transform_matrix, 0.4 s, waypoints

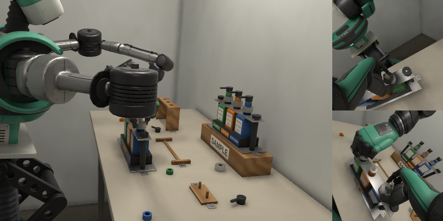R 414 -85 948, -3 12 -99, 95 30 1, 21, tips 16 23 124, 16 73 126, 6 45 62, -10 42 56, -22 42 51. L 450 65 948, 2 12 -99, 98 -19 0, 22, tips 14 -22 124, 15 -73 125, 7 -45 63, -10 -43 56, -22 -42 51. Base. Camera -45 -1045 1293, 48 83 -27, 87 -49 6
right matrix: -0.299 0.954 -0.027 0.414 0.947 0.300 0.118 -0.085 0.121 0.010 -0.993 0.948; gripper: 0.021; thumb: 0.016 0.023 0.124; index: 0.016 0.073 0.126; middle: 0.006 0.045 0.062; ring: -0.010 0.042 0.056; little: -0.022 0.042 0.051
left matrix: 0.188 0.982 0.019 0.450 0.974 -0.189 0.123 0.065 0.125 -0.005 -0.992 0.948; gripper: 0.022; thumb: 0.014 -0.022 0.124; index: 0.015 -0.073 0.125; middle: 0.007 -0.045 0.063; ring: -0.010 -0.043 0.056; little: -0.022 -0.042 0.051
base: 0.000 0.000 0.000

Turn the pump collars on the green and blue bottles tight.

right matrix: -0.679 0.730 -0.078 0.414 0.725 0.683 0.086 -0.085 0.116 0.001 -0.993 0.947; gripper: 0.030; thumb: 0.015 0.016 0.124; index: 0.015 0.077 0.126; middle: 0.006 0.044 0.068; ring: -0.010 0.040 0.060; little: -0.021 0.040 0.054
left matrix: -0.259 0.965 -0.033 0.450 0.958 0.261 0.121 0.066 0.126 0.000 -0.992 0.948; gripper: 0.030; thumb: 0.015 -0.016 0.124; index: 0.015 -0.077 0.125; middle: 0.007 -0.043 0.069; ring: -0.010 -0.042 0.060; little: -0.022 -0.040 0.054
